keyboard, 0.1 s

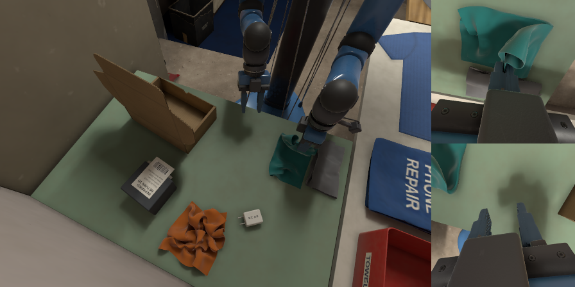R 108 594 452, 1 92 -40, -100 0 -2, 42. L 261 609 310, -4 100 -6, 41 7 91, 3. Base. Camera 702, -2 88 47, 100 2 0

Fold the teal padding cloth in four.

L> a4 f5 s8 i2 l1 x3
